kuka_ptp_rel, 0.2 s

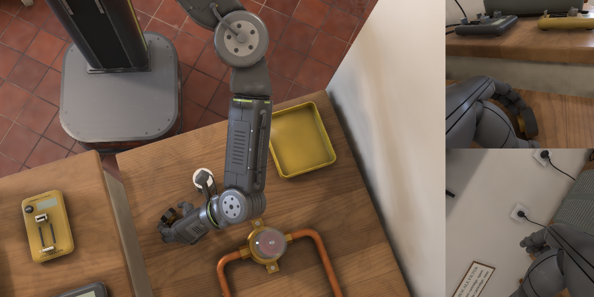R joints 85 39 -63 131 -143 70 -12, 495 12 444, 39 92 -3, 86 -38 -35, 81, tips 13 -10 103, 18 89 104, 3 90 105, -11 90 102, -24 88 86. L joints 67 46 -90 53 141 -60 -46, 562 260 27, -37 -43 -82, -77 64 1, 43, tips 12 -11 105, 20 -67 105, 5 -67 105, -9 -35 48, -19 -34 45. Torso joints 712. Base. Camera 656 367 960, -25 1 -97, 4 100 0

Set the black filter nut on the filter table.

L: PTP_REL {A1 1.13, A2 0.71, A3 0.04, A4 0.92, A5 -0.47, A6 -0.56, A7 1.18}
L: GRIP(46.1)
L: SET_thumb({thumb_x 0.9, thumb_y 0.5, thumb_z 0.0})
L: SET_middle({middle_x 0.0, middle_y -1.0, middle_z 0.0})
L: SET_ring({ring_x 0.0, ring_y 0.6, ring_z 1.4})
L: SET_little({little_x 0.3, little_y 1.1, little_z 3.2})
